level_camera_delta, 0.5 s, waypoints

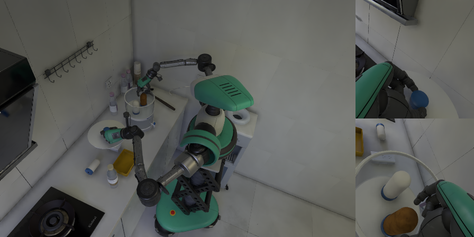R -133 1102 1256, 1 100 0, -88 1 -48, 39, tips 15 10 124, 15 83 125, 7 44 74, -10 40 66, -21 39 59. L -292 1020 829, -45 58 68, 84 1 55, 18, tips 15 -24 124, 15 -69 125, 6 -45 63, -10 -43 56, -22 -42 51. Base. Camera 1366, 8 73 68, 99 -11 0

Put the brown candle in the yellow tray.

R500501499501592500501t500501500i500500500m500500500r500500499l500500500 L500500500500500500485t502482495i502517495m500500500r500500500l501500500 B500500500
